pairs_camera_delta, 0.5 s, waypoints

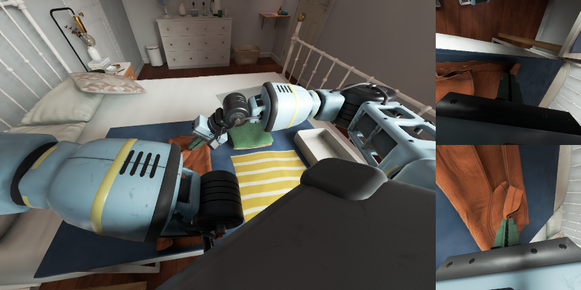R -89 3 518, -66 47 58, -75 -37 -55, 3. L -108 212 350, -53 61 59, -84 -26 -47, 3. Base. Head -31 49. Camera 1234, 0 -66 -75

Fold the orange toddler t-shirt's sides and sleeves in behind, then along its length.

R: position x=+3 y=+6 z=+9 rotation rx=+0.0 ry=-1.1 rz=+1.0 grip=+1 | L: position x=+1 y=+2 z=+2 rotation rx=-0.5 ry=-1.1 rz=+1.0 grip=+1 | base forward=+0 left=+0 turn_left=+0.0 | head pan=+0.1 tilt=+0.0
